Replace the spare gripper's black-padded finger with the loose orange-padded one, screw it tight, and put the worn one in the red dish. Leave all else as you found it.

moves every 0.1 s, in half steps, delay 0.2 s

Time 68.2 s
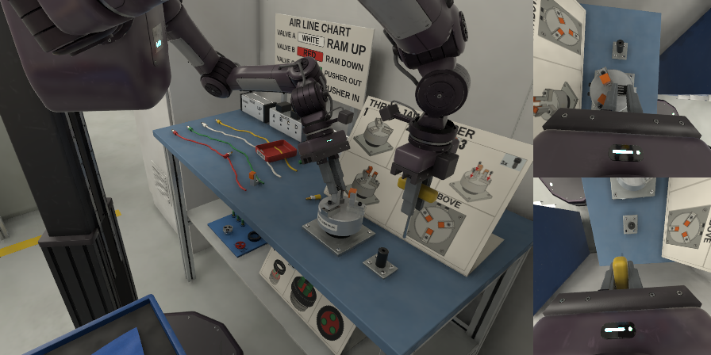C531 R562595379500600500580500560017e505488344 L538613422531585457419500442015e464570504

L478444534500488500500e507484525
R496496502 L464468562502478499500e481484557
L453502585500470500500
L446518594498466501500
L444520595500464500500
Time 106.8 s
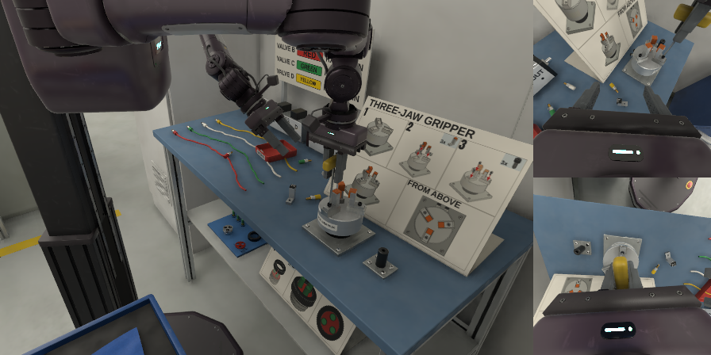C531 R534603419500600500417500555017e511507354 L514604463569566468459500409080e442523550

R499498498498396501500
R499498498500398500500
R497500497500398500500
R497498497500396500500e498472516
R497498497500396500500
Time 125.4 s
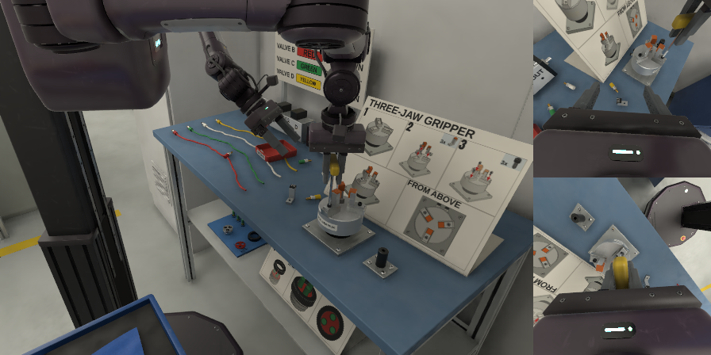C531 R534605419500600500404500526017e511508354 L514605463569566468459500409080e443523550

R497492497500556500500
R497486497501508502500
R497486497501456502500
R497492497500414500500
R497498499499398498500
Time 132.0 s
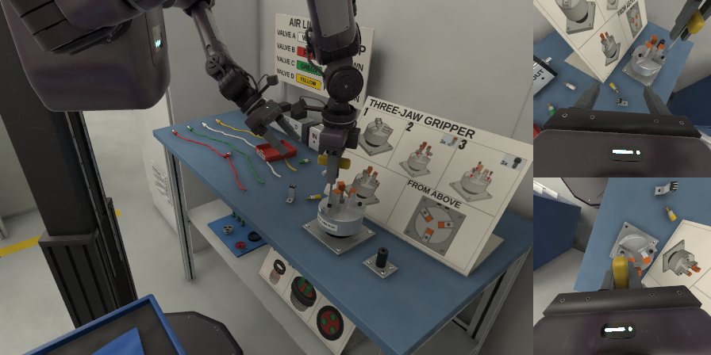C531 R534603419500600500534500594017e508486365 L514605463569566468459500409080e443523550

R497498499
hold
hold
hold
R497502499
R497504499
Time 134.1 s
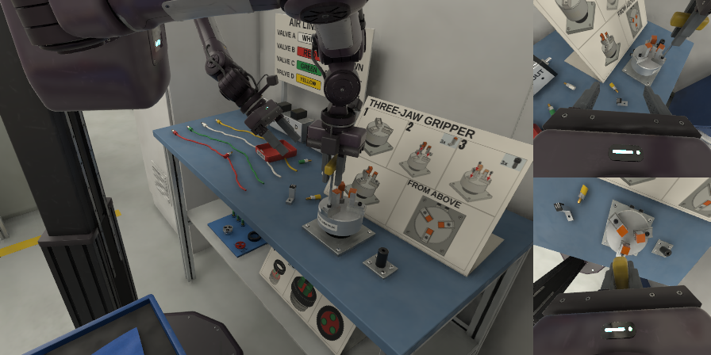C531 R534605419501600499577499436017e511503357 L514605463569566468459500409080e443523550

R497502499503600501500
R497502499501600502500e500518500
R497502499500598500500e501502506
R497502497500598500500e501500502
R497502497502596499500e498500501
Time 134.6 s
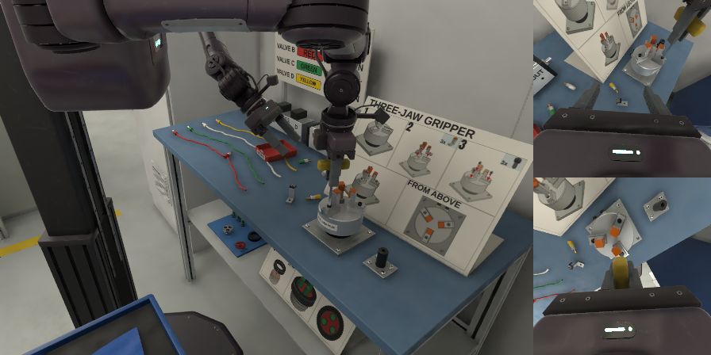C531 R534605419500600499493499400017e511508355 L514604462569566468459500409080e443523550

R497502497500582500500
R497502497501564502500e502508499
R497502497501556502500e501498502
R497502497500556500500e501496506
R497502497500556500500
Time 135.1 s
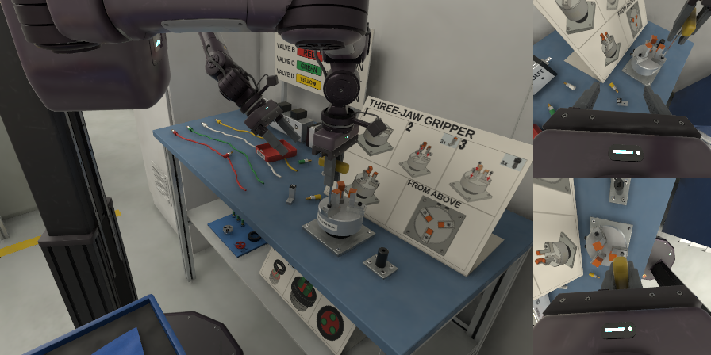C531 R534605419500600500433500426017e511508355 L514605463569566468459500409080e443523550

R497502497500556500500
R497502497500556500500e502498504
R497502497500558500500
R497502497500558500500e501504502
R497502497500558500500
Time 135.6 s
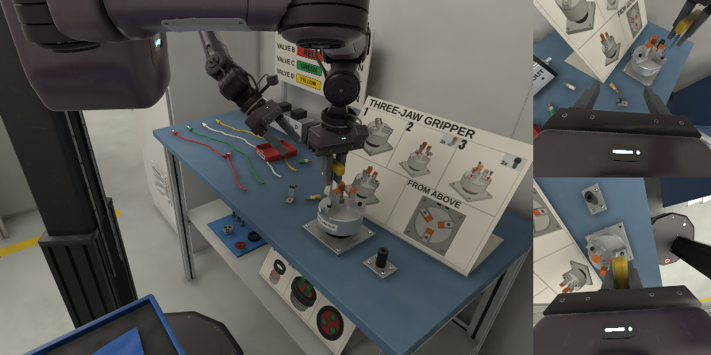C531 R534605419500600500403500474017e511508355 L514604463569565468459500409080e443523550

R497502497500558500500e500500504
R497502497500558500500e502496504
R497502497500560500500
R497502497500560500500e502512499
R497502497502560499500e502498504 Le504502498
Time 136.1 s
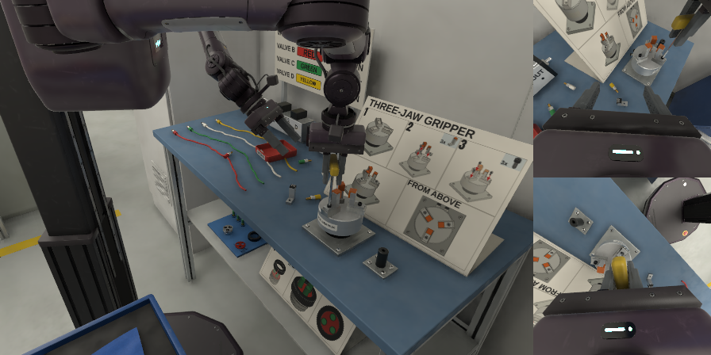C531 R534605419500600500403500525019e511509355 L514605463569566468459500409080e443523550

R497502497502560499500
R497502497500560500500e503508501
R496502495500560500500
R496502495500562500500e501500502
R496502495500562500500e501492506
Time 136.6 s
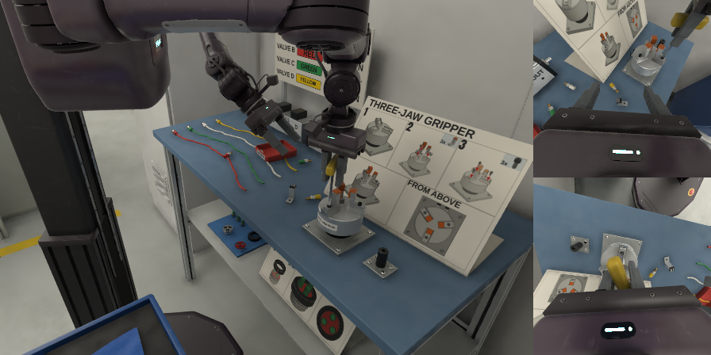C531 R534605420500600500424500565023e511509355 L514605463569566468459500409080e443523550

R497502497500562500500
R497502497500558500500
R497502497500540500500
hold
hold
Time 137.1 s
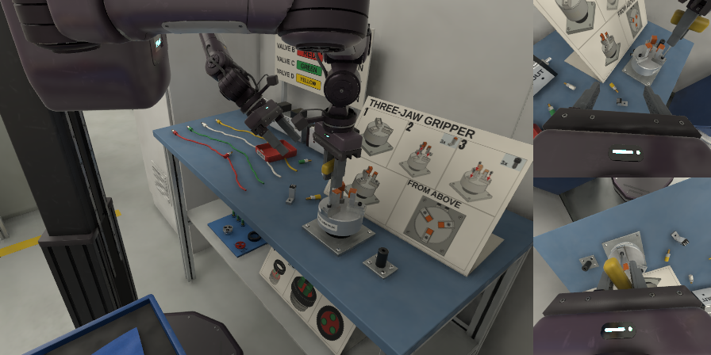C531 R534606419500600500464500593027e511509354 L514605463569566468459500409080e443523550

R497502497500506500500
R495502498500488500500
R495502498500468500500
R497502497500456500500
R497502499500452500500e501486508
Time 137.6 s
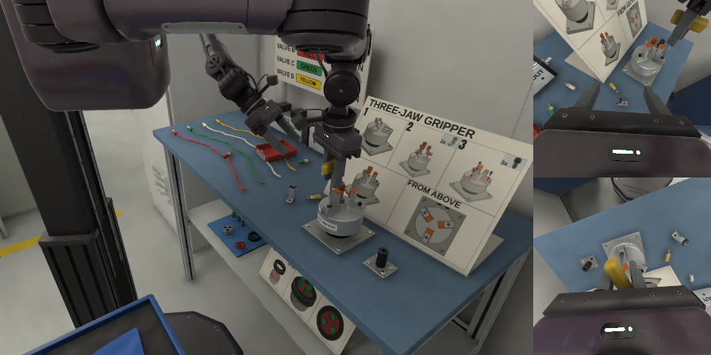C531 R534606419500600500454500589024e511509354 L514605463569566468459500409080e443523550

R497502499500452500500
R497500499500456500500
R497500499500474500500
R497498499
R498494496502498499500
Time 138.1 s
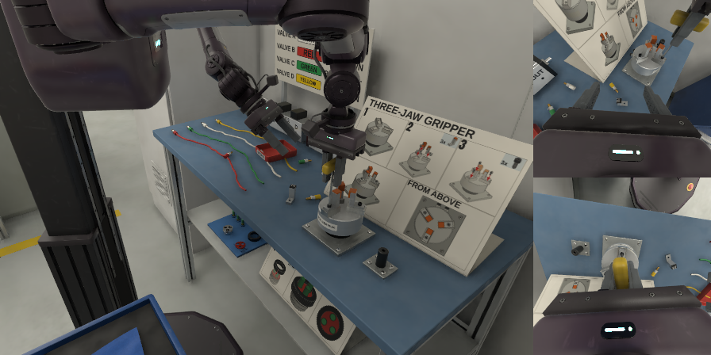C531 R534606419500600500423500564017e511506356 L514605463569566468459500409080e443523550

R498490496
R499486498
R497488499
hold
R498498496
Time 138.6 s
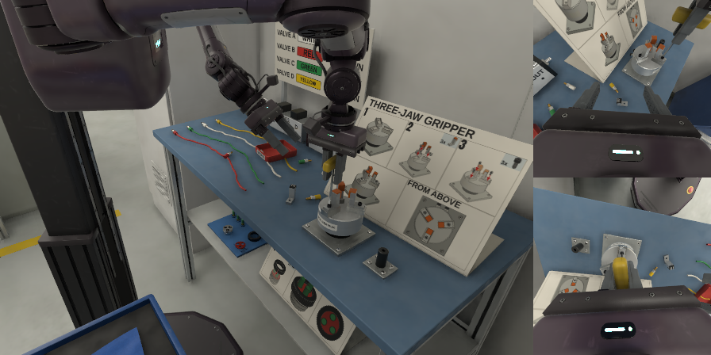C531 R534604420500600501423500564017e511505355 L514604463569566468459500409080e443523550

hold
R498498496
R497496497
R497482499
R502466495500496500500
R517460479500472500500
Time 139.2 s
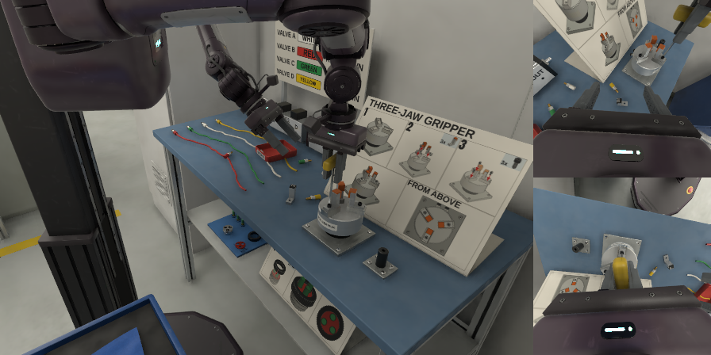C531 R533603419500600500423500564017e511504354 L514605463569566468459500409080e443523550

R536466462500446500500e493462490
R551482448498428501500
R560498443500416500500
R562506442500412500500
R560508443500412500500
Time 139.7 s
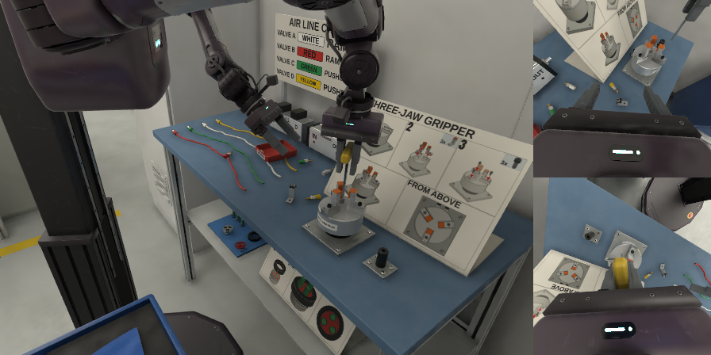C531 R543596411500600500403500524017e509496351 L514605463569566468459500409080e443523550

R558514443500414500500
R551522448499422498500e504512509
R535538465499446498500e508534507
R517552479500470500500e509548511
R504556489
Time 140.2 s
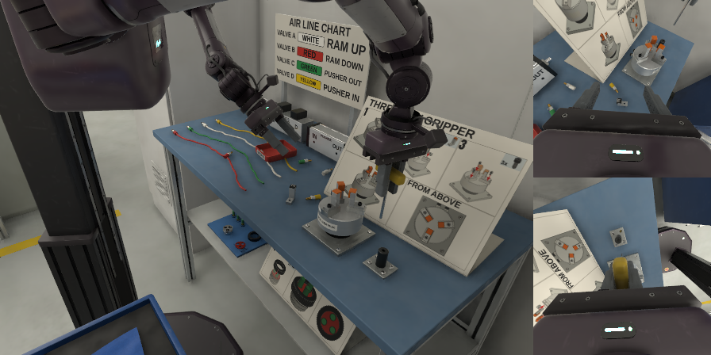C531 R559600396500600499414499449017e510498351 L514605463569566468459500409080e443523550

R500552496
R497542499
R496532500
R497518499
R497506497
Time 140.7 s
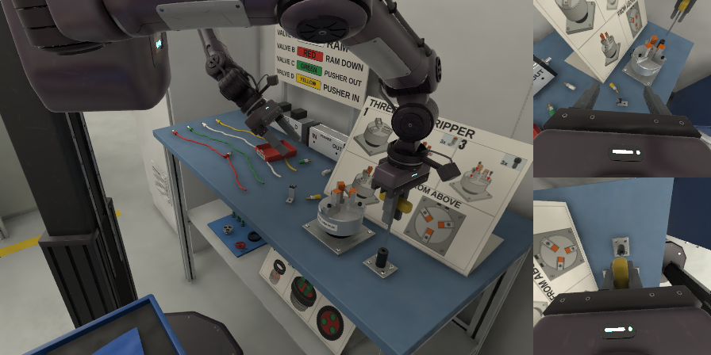C531 R561614395499600500418499442017e511507354 L514605463569566468459500409080e443523550

hold
hold
R497498499
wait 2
R498504501502498499500
R499510503
R498512501
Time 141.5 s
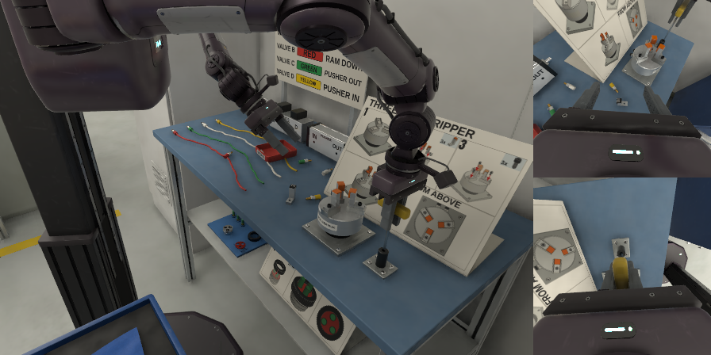C531 R561616395499600500418499442017e511508354 L514605463569566468459500409080e443523550

R497512499
R497514497e500520504
R497518497e500526504
R498526496e500528511
R499530498
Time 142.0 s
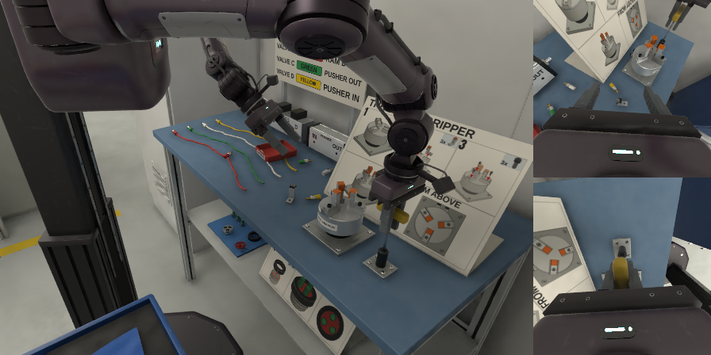C531 R560620396500600500419500442017e511512354 L514604463569566468459500409080e443523550

R497528499
R497522499
R497516499
R497510499500500500519
hold
